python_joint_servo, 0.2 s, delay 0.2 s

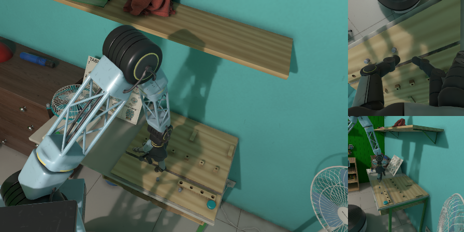R joints 60 37 6 127 -8 17 -78, 348 -412 99, 1 1 -100, 86 50 1, 30, tips 0 -28 175, 30 124 158, 0 25 178, -30 123 159. Torso joints 568. Camera -314 -244 1151, 67 -22 -71, -18 -97 14
arm.servo_j([1.054, 0.637, 0.097, 2.215, -0.143, 0.302, -1.368])
arm.gripper.move(0.030)
arm.move_thumb(0.000, -0.028, 0.175)
arm.move_index(0.030, 0.124, 0.158)
arm.move_middle(0.000, 0.025, 0.178)
arm.move_ring(-0.030, 0.123, 0.159)
torso.move(0.568)

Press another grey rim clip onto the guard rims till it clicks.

arm.servo_j([1.128, 0.697, 0.093, 2.208, -0.188, 0.249, -1.436])
arm.move_index(0.030, 0.124, 0.157)
arm.move_ring(-0.030, 0.125, 0.158)
